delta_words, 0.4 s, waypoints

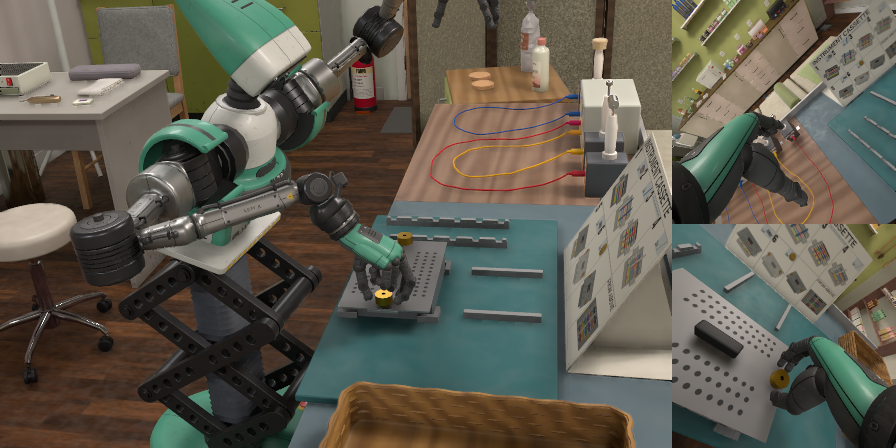R 24 693 1174, -1 100 -1, 97 1 -24, 37, tips 14 21 125, 24 72 125, 6 72 126, -10 41 60, -22 40 55. L 238 356 1681, 0 100 0, -93 0 37, 96, tips 15 12 123, 21 -106 124, 4 -106 125, -13 -107 122, -28 -104 102. Base. Camera 765, -3 43 90, 100 8 0

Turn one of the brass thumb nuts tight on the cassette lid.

R right 1 up 1 near 1 ccw 49 tipright 1 close 1t500500500i500500500m500500500r500499505l500499505 L right 0 B500500500
